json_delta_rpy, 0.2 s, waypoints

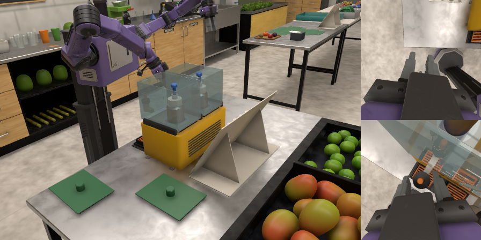R 416 -27 230, 44 22 -87, 45 -89 0, 49. L 474 429 427, 27 -12 -96, -40 -92 0, 26. Base. Camera 1039 -1212 718, -39 80 -45, 91 42 -4

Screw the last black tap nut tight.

{"right": {"position": {"x": -0.2, "y": -0.1, "z": -0.6}, "rotation": {"roll": -0.2, "pitch": -0.5, "yaw": -12.5}, "grip": 0.10}, "left": {"position": {"x": 0.5, "y": -0.3, "z": 0.1}, "rotation": {"roll": 0.0, "pitch": 0.1, "yaw": 0.0}}}
